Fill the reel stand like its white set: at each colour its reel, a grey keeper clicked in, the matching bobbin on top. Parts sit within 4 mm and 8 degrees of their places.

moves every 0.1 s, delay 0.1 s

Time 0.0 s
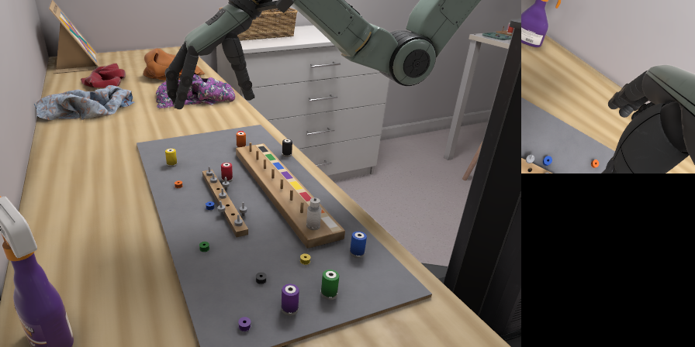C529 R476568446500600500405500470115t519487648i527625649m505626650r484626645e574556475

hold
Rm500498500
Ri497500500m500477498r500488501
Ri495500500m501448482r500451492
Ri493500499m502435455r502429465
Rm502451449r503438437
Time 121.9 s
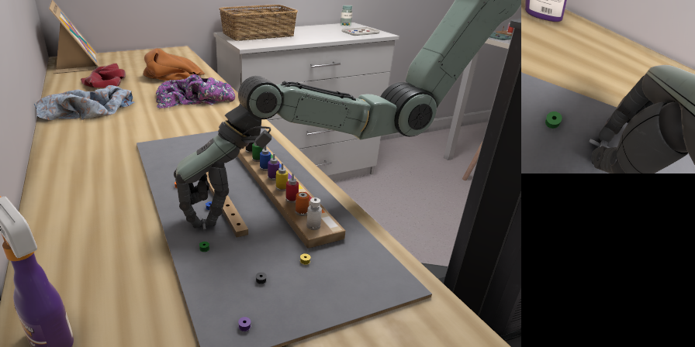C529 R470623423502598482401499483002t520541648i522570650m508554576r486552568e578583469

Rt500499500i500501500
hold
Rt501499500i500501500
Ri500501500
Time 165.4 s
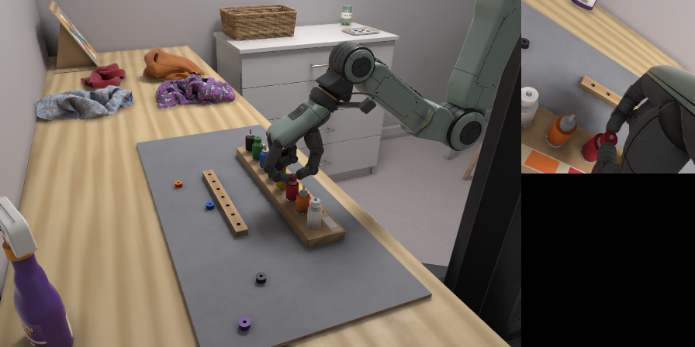C529 R515611440501600495404499473006t522539628i524574630m508554575r487552568e612597480

Rt500495501i499505500m500498508r500497507
Rt500497500m500499510r500497508
R500497500t500499499i500501500m500499509r500498508
R500490500t500499500i500501500m500500506
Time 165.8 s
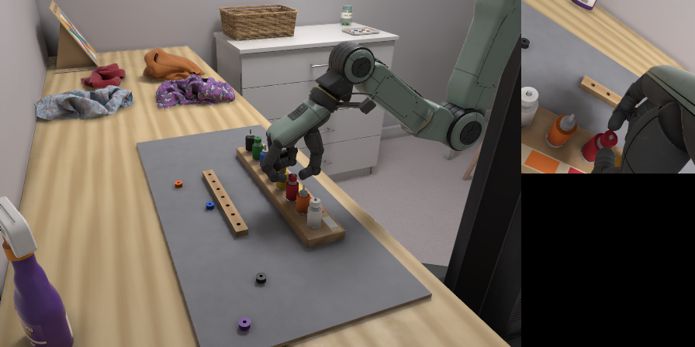C529 R515611440501600495404499473013t522533629i523579630m508552583r487549574e612597480

R498483494m500500504r500500503
R494478481r500500502
R490480468t500499500
R487492458
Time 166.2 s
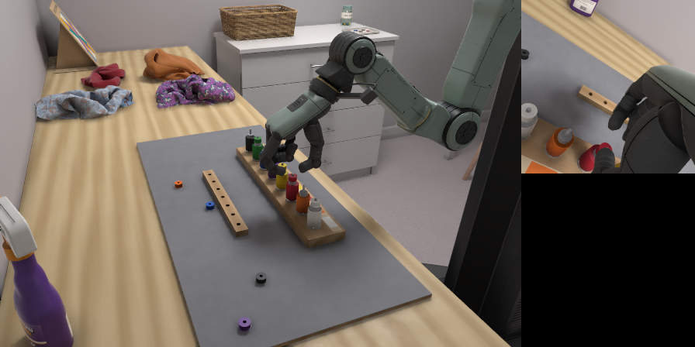C529 R514604436500600495404499473014t522533629i523580630m508552589r487548579e607596478

R486502452
R486507451
R486509451
R485510451
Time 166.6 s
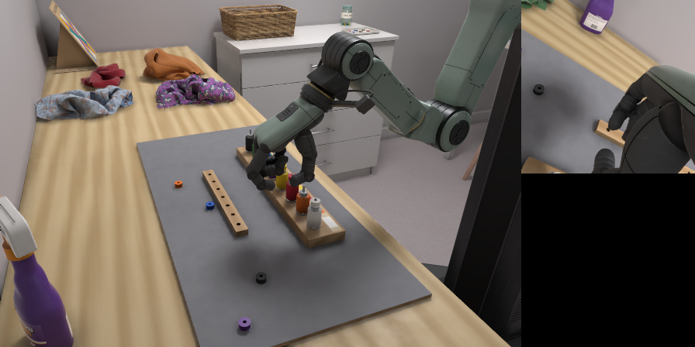C529 R507604414501600495404500473015t522532629i523580630m508552589r487548580e596591466

R485512452
R486516454
R488522458
R490531467
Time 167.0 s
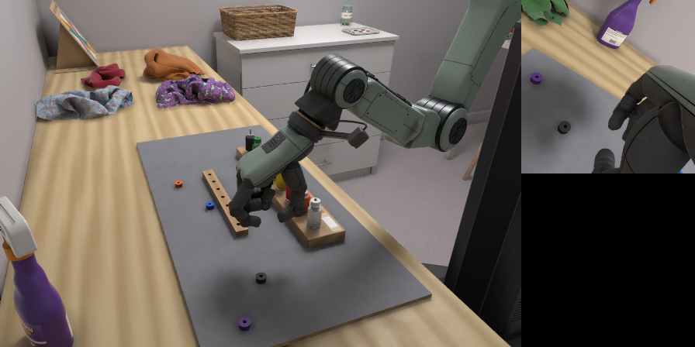C529 R500610393501600496404500473015t522532629i523580630m508552589r487548580e590585455

R493534478
R496527490
R499518498
R501509501
